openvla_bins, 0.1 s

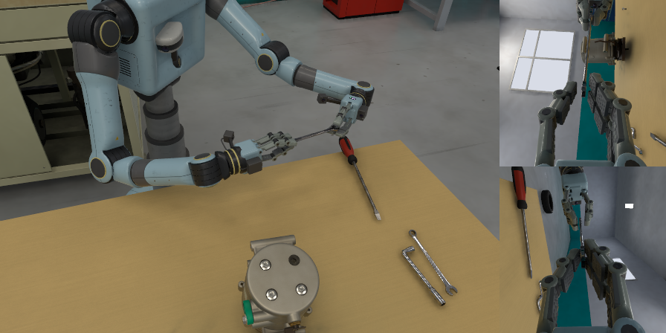R 103 -61 1045, 90 -31 30, -3 -74 -67, 5. L 231 -104 1094, -48 50 -72, -5 80 60, 16. Camera 824, 1 -76 -65

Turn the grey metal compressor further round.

128 128 128 128 128 128 0 128 128 128 128 128 128 57
